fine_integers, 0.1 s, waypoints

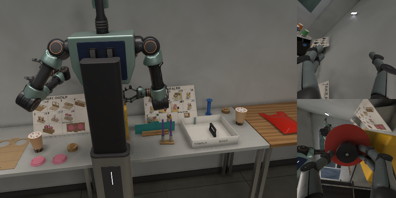R 343 -56 1091, -10 99 0, 23 2 -97, 59, tips 0 -39 145, 12 37 147, -12 37 147. L 333 535 1302, 22 97 10, 66 -22 72, 115, tips 0 67 145, 12 -65 147, -12 -65 147. Base. Camera -1207 -199 1760, 91 -1 -42, -3 -100 -3
34338,-5597,109124,-15522,-2668,-1055,5869,0,-3893,14537,1152,3699,14662,-1151,3672,14669,33264,53453,130237,-8846,-16617,-19993,11477,0,6674,14540,1152,-6541,14669,-1152,-6484,14658,0,0,0

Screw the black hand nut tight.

34364,-5591,109096,-14571,-6625,-5096,5881,0,-3863,14534,1152,3736,14665,-1151,3738,14672,33290,53395,130260,-8849,-16618,-19992,11510,0,6627,14534,1151,-6543,14653,-1151,-6608,14641,5,9,0
